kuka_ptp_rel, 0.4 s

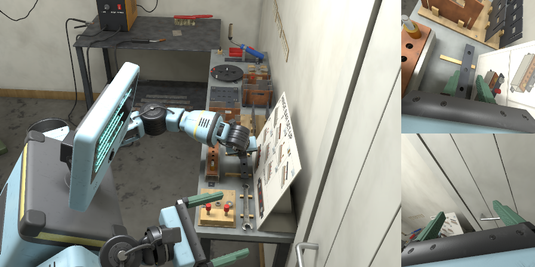R joints 62 102 33 134 79 -64 -109, 413 -342 1260, 99 8 -7, 5 -96 -29, 110. L joints 133 18 -100 60 -116 88 116, 739 238 877, 38 45 -81, 91 -35 24, 38. Torso joints 280. Base. Camera 212 -747 1827, 26 75 -61, 95 -32 1

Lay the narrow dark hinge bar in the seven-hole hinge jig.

L: PTP_REL {A1 -1.19, A2 -0.42, A3 -0.31, A4 -0.66, A5 -0.32, A6 -0.71, A7 -0.26}
